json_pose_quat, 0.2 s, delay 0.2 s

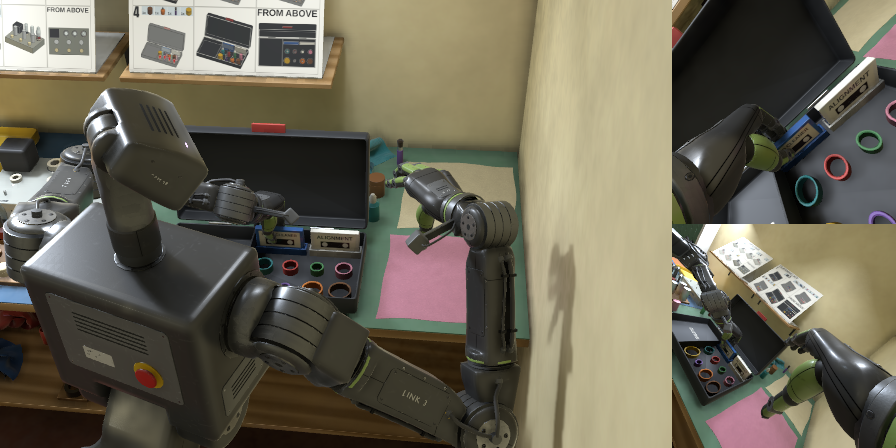R 391 -246 1111, 34 43 -83, 51 66 55, 96, tips 15 -12 123, 21 106 124, 4 106 125, -13 107 122, -28 104 102. L 500 87 873, 15 5 -99, -98 -12 -15, 7, tips 15 -36 125, 20 -58 126, 4 -57 125, -12 -54 122, -27 -54 110. Base. Camera -602 -618 1953, 69 35 -63, 43 -90 -4
{"right": {"position": [0.391, -0.246, 1.111], "rotation": [0.095, 0.308, 0.907, 0.272], "gripper": 0.096, "thumb": [0.015, -0.012, 0.123], "index": [0.021, 0.106, 0.124], "middle": [0.004, 0.106, 0.125], "ring": [-0.013, 0.107, 0.122], "little": [-0.028, 0.104, 0.102]}, "left": {"position": [0.500, 0.087, 0.873], "rotation": [0.067, -0.746, 0.662, -0.041], "gripper": 0.007, "thumb": [0.015, -0.036, 0.125], "index": [0.020, -0.058, 0.126], "middle": [0.004, -0.057, 0.125], "ring": [-0.012, -0.054, 0.122], "little": [-0.027, -0.054, 0.110]}, "base": [0.000, 0.000, 0.000]}

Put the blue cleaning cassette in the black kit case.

{"right": {"position": [0.392, -0.246, 1.111]}, "left": {"position": [0.500, 0.087, 0.872], "gripper": 0.006, "thumb": [0.015, -0.034, 0.125], "index": [0.021, -0.059, 0.125], "middle": [0.004, -0.058, 0.125], "ring": [-0.013, -0.055, 0.121], "little": [-0.027, -0.055, 0.110]}, "base": [0.000, 0.000, -0.001]}
